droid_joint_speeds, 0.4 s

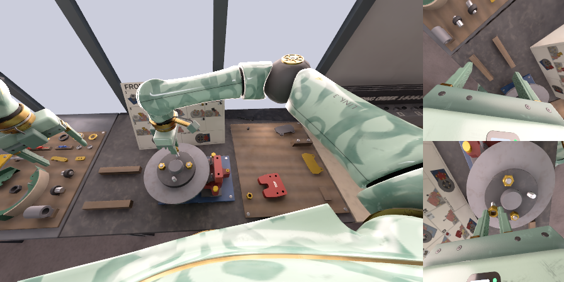R joints 92 3 -97 88 118 -99 -141, 415 56 163, -1 1 -100, -97 22 1, 20. L joints 102 70 -98 109 125 -106 104, 430 368 220, 0 0 -100, 53 -85 0, 89. Torso joints 378. Base. Head -12 54. Camera 124 -15 577, 57 -12 -81, -21 -98 0

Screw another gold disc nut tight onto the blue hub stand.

[-0.01, -0.01, -0.01, -0.01, -0.01, 0.00, 0.00, 1.00, 0.00, 0.00, 0.00, 0.00, 0.00, 0.00, 0.00, 0.19, 0.000, 0.000, 0.000, 0.000, 0.00, 0.00]
